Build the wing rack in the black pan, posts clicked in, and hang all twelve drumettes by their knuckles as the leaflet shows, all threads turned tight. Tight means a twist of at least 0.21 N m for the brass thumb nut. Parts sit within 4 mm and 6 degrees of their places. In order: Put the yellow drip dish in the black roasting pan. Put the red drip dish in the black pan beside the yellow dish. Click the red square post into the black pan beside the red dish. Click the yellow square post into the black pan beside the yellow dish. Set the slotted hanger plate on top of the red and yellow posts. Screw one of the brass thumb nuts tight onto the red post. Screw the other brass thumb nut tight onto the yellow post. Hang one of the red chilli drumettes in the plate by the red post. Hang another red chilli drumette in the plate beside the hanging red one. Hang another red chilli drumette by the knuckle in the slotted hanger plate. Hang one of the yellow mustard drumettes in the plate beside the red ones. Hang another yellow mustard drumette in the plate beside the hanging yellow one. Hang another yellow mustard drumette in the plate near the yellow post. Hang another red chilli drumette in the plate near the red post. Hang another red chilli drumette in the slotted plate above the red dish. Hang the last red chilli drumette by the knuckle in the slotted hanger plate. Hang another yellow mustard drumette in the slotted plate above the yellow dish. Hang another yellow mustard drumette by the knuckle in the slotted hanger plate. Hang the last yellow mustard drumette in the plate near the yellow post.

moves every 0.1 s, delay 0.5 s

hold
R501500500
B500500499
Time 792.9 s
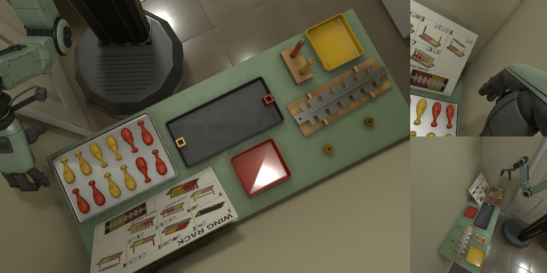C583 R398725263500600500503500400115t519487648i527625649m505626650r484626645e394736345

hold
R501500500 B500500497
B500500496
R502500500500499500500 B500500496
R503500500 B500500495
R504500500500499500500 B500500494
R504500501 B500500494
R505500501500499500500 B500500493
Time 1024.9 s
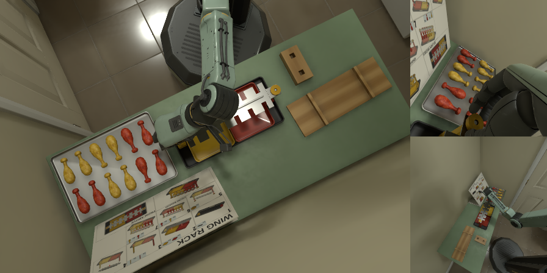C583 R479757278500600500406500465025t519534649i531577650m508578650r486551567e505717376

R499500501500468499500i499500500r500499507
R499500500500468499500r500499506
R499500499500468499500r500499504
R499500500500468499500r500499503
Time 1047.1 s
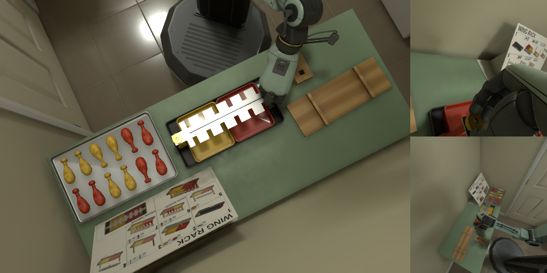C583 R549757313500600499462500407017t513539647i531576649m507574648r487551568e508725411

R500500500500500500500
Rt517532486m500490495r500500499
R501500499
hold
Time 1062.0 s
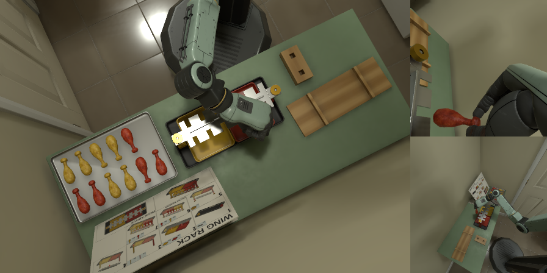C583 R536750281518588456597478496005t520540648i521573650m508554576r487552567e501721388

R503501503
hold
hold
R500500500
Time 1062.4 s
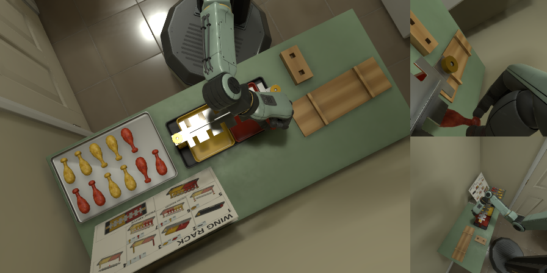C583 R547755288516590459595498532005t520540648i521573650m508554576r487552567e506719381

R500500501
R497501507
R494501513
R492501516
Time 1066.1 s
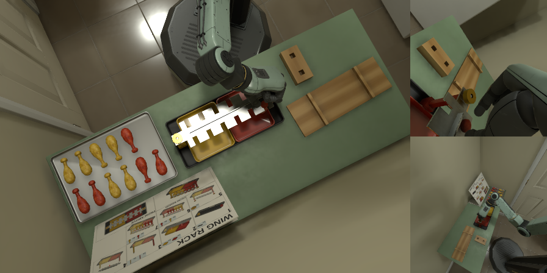C583 R541752305516591461593500538016t519533649i520581650m508554578r487550571e505722393

R493502513503526484500r500500501
R493501512503524485500
R495501508503518489500
R497502505502512493500
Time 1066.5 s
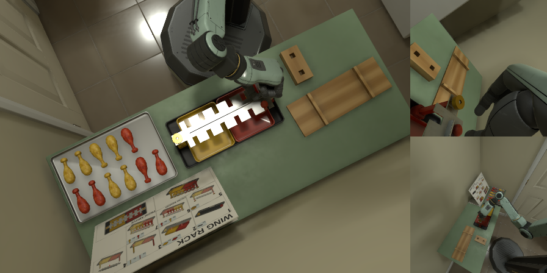C583 R539746308518590460597489521015t519533649i520581650m508552587r487548579e504724399

R498502502501506497500
hold
hold
hold
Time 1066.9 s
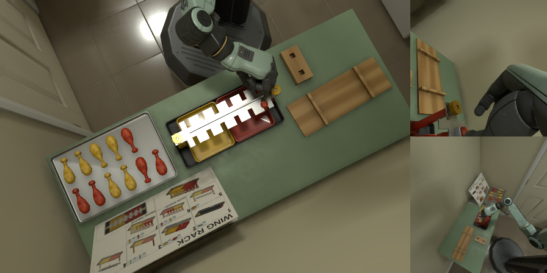C583 R536746313523588458593467483015t519533649i520580650m508553589r487548580e505725418

B500500499
B500500495
B500500489
B500500483
B500500479
B500500474
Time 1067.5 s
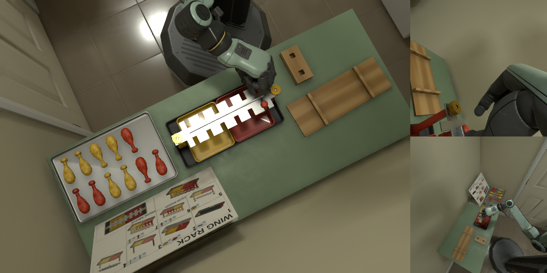C583 R536747314523587457590464476015t519533649i520580650m508553589r487548580e506725424

B500500469
B500500464
B500500459
R499500500 B500500455
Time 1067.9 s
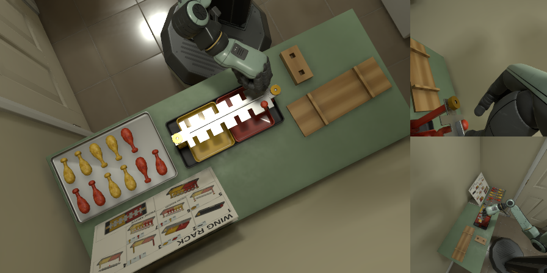C583 R532747313522587456589464473015t519533649i520580650m508553589r487548580e505725424

B500500451
B500500448
B500500444
B500500441
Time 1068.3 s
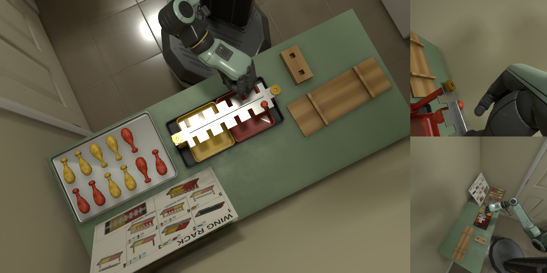C583 R521747312518587454587464465015t519533649i520580650m508553589r487548580e504725425

B500500439
B500500437
B500500434
B500500432
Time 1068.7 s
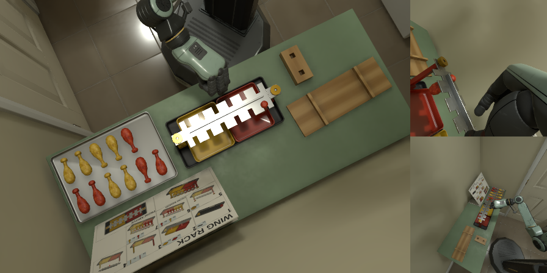C583 R502747312511587452580464453015t519533649i520580650m508553589r487548580e503725426

B500500431
B500500431
B500500430
R500499501500501500500 B500500430
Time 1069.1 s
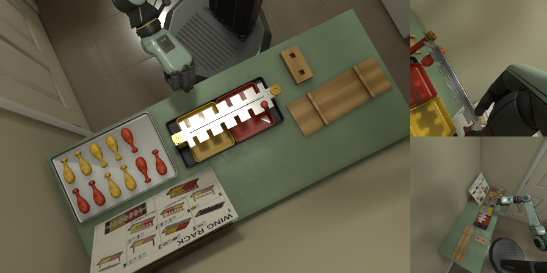C583 R479747315502587451570464439015t519533649i520580650m508553589r487548580e501725427

B500500431
R500500500 B500500432
B500500434
B500500435
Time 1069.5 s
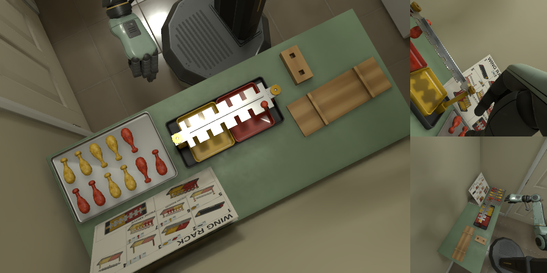C583 R454747325492587452556464425015t519533649i520580650m508553589r487548580e499725430

B500500437
B500500440
B500500443
B500500446
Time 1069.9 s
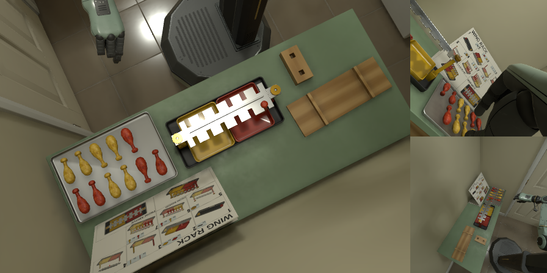C583 R432747339481587455538464415015t519533649i520580650m508553589r487548580e499725432

B500500449
B500500454
B500500458
B500500462
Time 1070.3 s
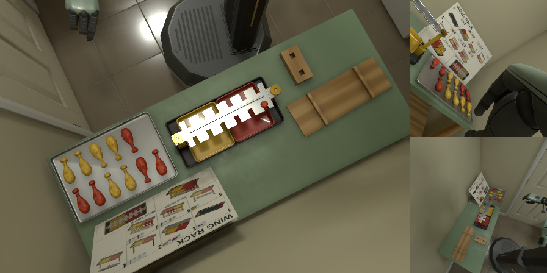C583 R415747356473587459521464409015t519533649i520580650m508553589r487548580e498725435

B500500466
B500500472
R500500499 B500500477
B500500482
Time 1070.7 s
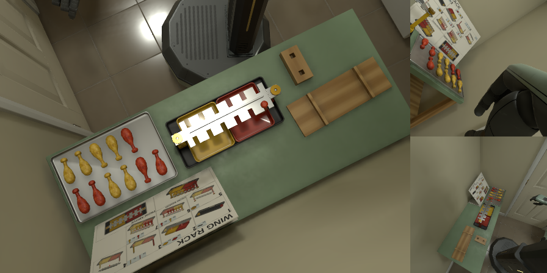C583 R404747372467587464506464407015t519533649i520580650m508553589r487548580e498725437

R501500499500499500500 B500500487
B500500492
B502500497
B509500500
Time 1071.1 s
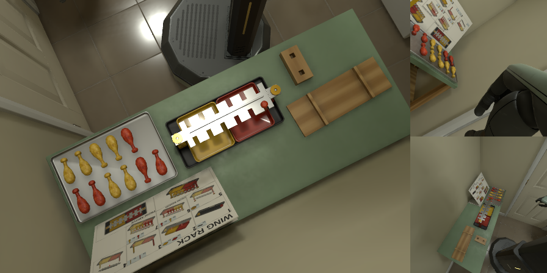C583 R398747384463587468496464407015t519533649i520580650m508553589r487548580e498725438

B521500501
B534500501
B544500501
B550500501
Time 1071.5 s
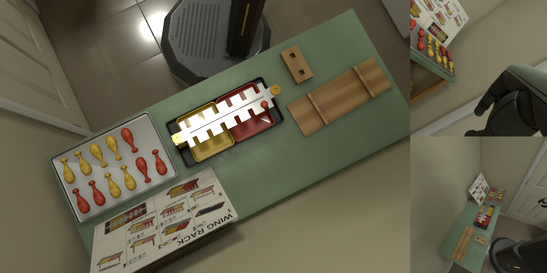C583 R396747388462587469493464407015t519533649i520580650m508553589r487548580e498725438

B552500501
B550500500
B544500500
B534500500
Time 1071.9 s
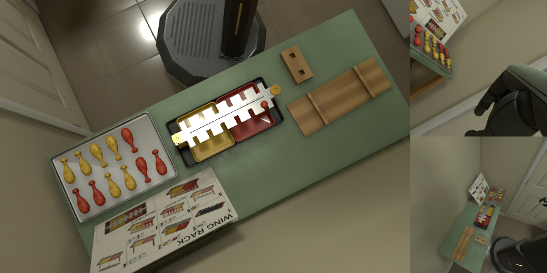C583 R388746389462587469493464407015t519533649i520580650m508553589r487548580e490725440

B522500500
hold
B501500503
B499500509
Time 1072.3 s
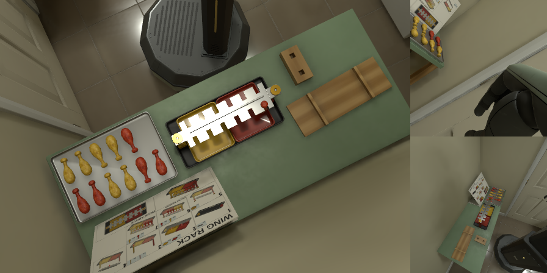C583 R365747392462587469493464407015t519533649i520580650m508553589r487548580e468725442

B500500516
B500500523
B500500529
R500500499 B500500534
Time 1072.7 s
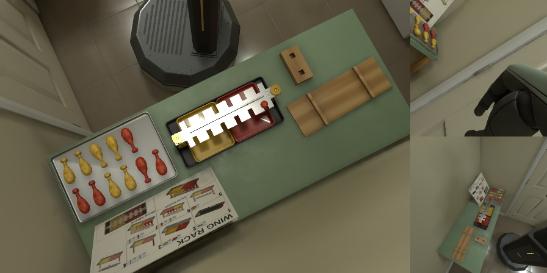C583 R354747394463587469493464407015t519533649i520580650m508553589r487548580e457725444

B500500539
B500500545
B500500550
B500500554
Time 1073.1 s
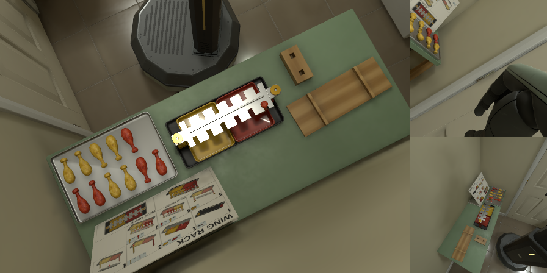C583 R357747388464587467497464407015t519533649i520580650m508553589r487548580e458725443

B500500557
B500500560
B500500563
B500500566
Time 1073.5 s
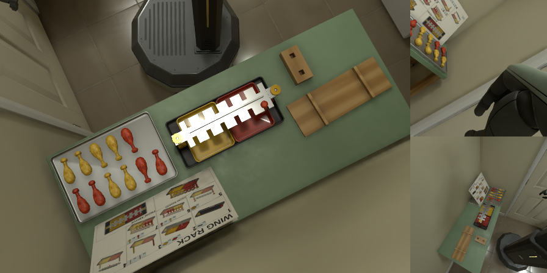C583 R365746375468587463509464407015t519533649i520580650m508553589r487548580e457725442

R500500499 B500500568
B500500568
R500500500 B500500568
B500500568
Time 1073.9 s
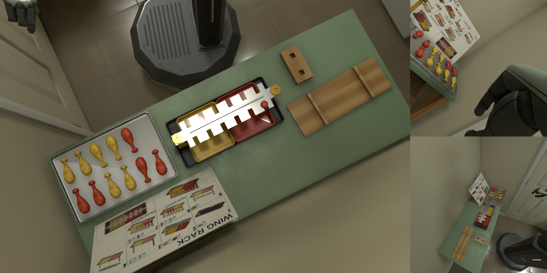C583 R377747358475587458524464410015t519533649i520580650m508553589r487548580e457725440

B500500567
B500500565
B500500563
B500500561
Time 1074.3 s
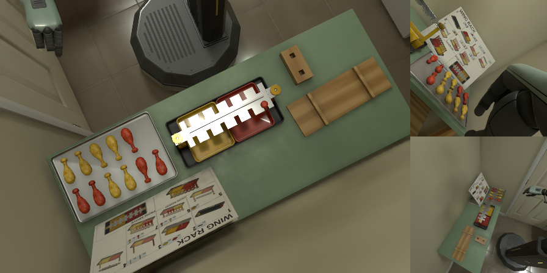C583 R396747340484587454542464417015t519533649i520580650m508553589r487548580e458725437

B500500558
B500500553
B500500549
B500500544
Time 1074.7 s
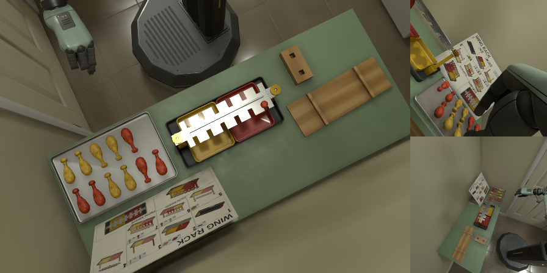C583 R419747328494587452559464427015t519533649i520580650m508553589r487548580e459725435

B500500539
R499500500 B500500534
B500500528
B500500522
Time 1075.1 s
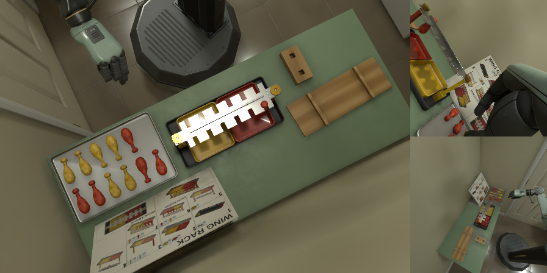C583 R440747320502587451571464439015t519533649i520580650m508553589r487548580e460725433

B500500515
R499500500 B500500509
hold
hold
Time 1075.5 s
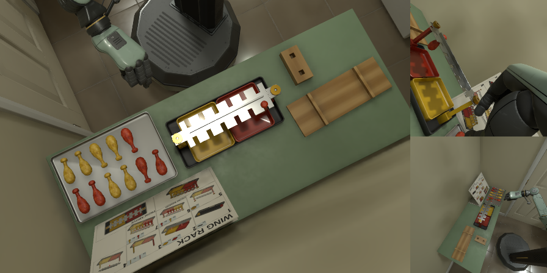C583 R455747318508587452578464448015t519533649i520580650m508553589r487548580e461725432

hold
R500502500
R500508500e500508500
R500515500e500516500
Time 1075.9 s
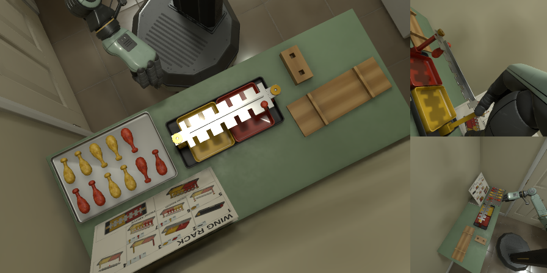C583 R461747317511587452580464452015t519533649i520580650m508553589r487548580e462725431

R500520500e500520500
R500524500e500520501
R500525500e500520501
R500521500e500520500
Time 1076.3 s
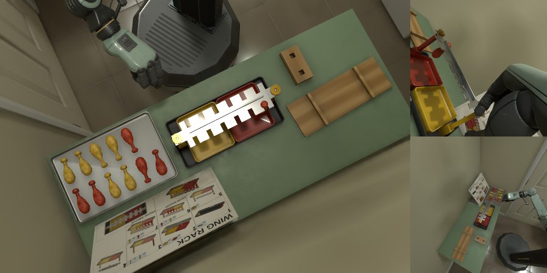C583 R461747317511587452580464452015t519533649i520580650m508553589r487548580e462725431

R500519500e500520500
R500519500e500520500
R501520500e500520500
R501519500e500520500
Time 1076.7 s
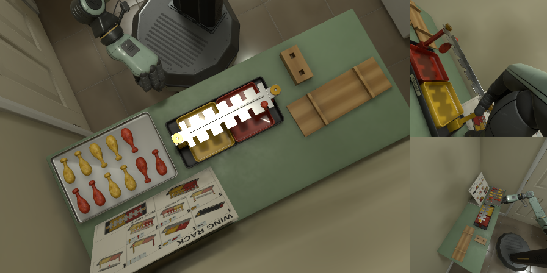C583 R461757317511587452580464452015t519533649i520580650m508553589r487548580e462733431

R500520500e500520500
R499520500e500520500
R500519500e500520500
R500519500e500520500
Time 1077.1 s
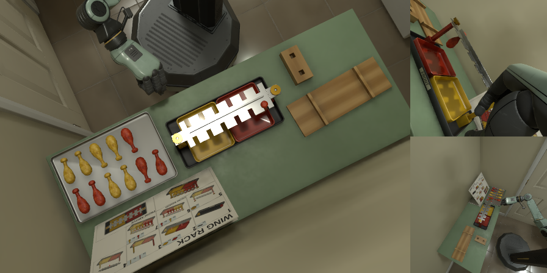C583 R461766317511587452580464452015t519533649i520580650m508553589r487548580e462741431

R500517500e500520499
R500512500e499519498
R500505500
hold
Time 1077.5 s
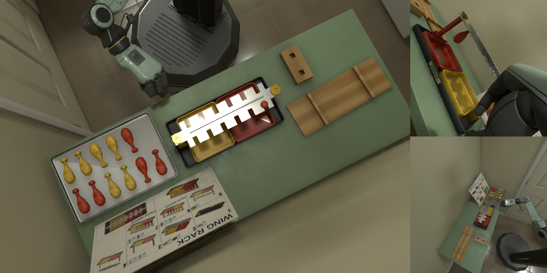C583 R461775317511587452580464452015t519533649i520580650m508553589r487548580e462750431

hold
hold
hold
R501497495501505497500
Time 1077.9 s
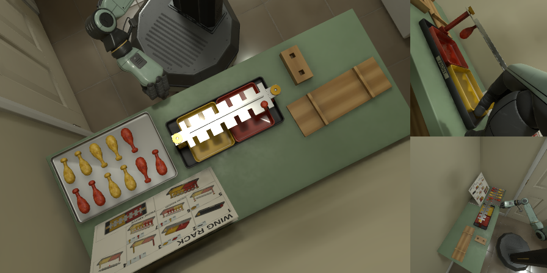C583 R461781317511587452580464452015t519533649i520580650m508553589r487548580e462759431

R502493489502510493500
R503489482502517489500
R504488477503522486500
R503489476503524484500
R502490477503524483500
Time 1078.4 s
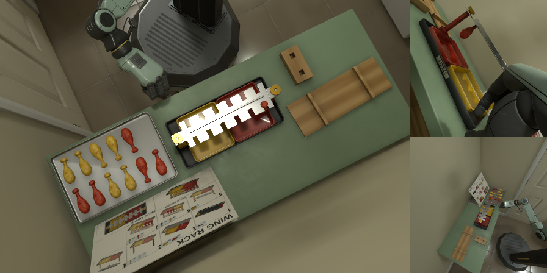C583 R461781317511587452580464452015t519533649i520580650m508553589r487548580e462760431

R500494479503523484500
R499497480502522485500
R498500483502521486500
R498502485502520487500
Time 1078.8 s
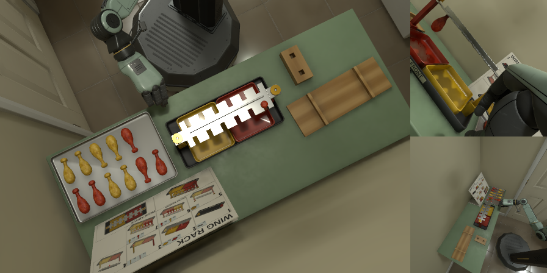C583 R462777310513587453560456434015t519533649i520580650m508553589r487548580e461760432

R497504486502518488500
R496505488502517489500
R496506489502517489500
R496506489501516489500
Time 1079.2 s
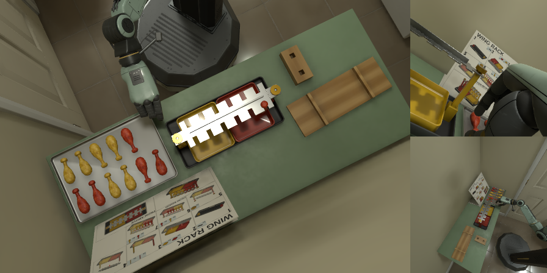C583 R463774300518586453522450416015t519533649i520580650m508553589r487548580e461759432

R497506489501515489500
R497506490502515489500
R497506490502516488500
R497506489502516488500
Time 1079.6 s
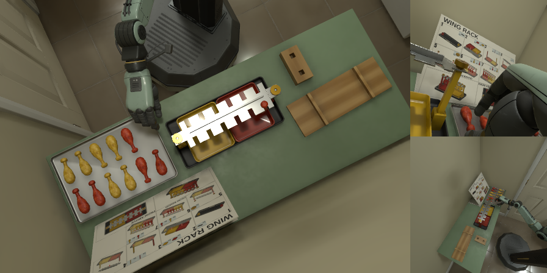C583 R461776294521584451488452413015t519533649i520580650m508553589r487548580e460760432

R497506488502516487500
R498506488502517486500
R498506487502519485500
R498507486503520484500
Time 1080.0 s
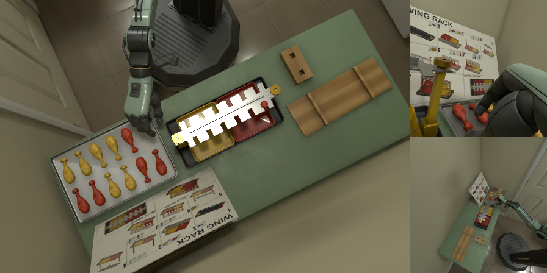C583 R460778289524582448461459418015t519533649i520580650m508553589r487548580e459760429

R499506486503520483500
R500505486502519483500
R500505489502516486500
R500503493501511491500
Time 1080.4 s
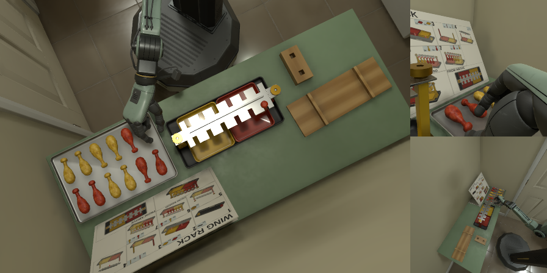C583 R459781283526579444435472430015t519533649i520580650m508553589r487548580e459760424

R500501497501505496500
hold
R499500500500500500500
hold
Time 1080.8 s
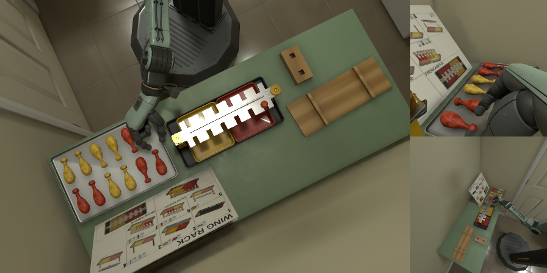C583 R459783277528574439412494452015t519533649i520580650m508553589r487548580e460759414

R499501499
R497510496
R494519492500500499500
R495523493
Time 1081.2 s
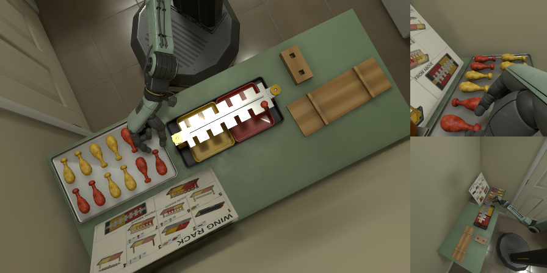C583 R459784275528572437408502462015t519533649i520580650m508553589r487548580e460759410

R497521496
R498513499
hold
hold
